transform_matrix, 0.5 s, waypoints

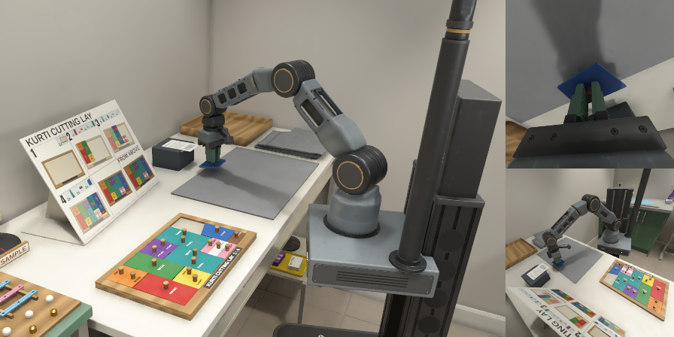R 514 -308 63, 0 0 -100, 61 79 0, 10. Base. Camera 255 1140 651, 7 -92 -39, -99 -10 5
matrix: -0.793 0.609 -0.004 0.514 0.609 0.793 0.000 -0.308 0.003 -0.002 -1.000 0.063; gripper: 0.010
base: 0.000 0.000 0.000

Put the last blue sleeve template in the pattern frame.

matrix: -0.998 0.060 -0.006 0.512 0.060 0.998 0.005 -0.155 0.006 0.004 -1.000 0.081; gripper: 0.000
